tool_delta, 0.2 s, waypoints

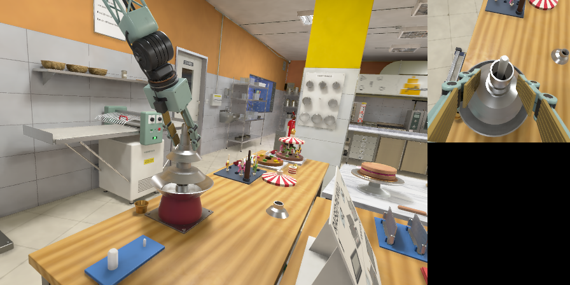R -92 176 845, 26 83 49, 88 0 -47, 76. Camera 1344, 2 20 98, 100 -9 0

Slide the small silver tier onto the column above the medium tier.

R498500495
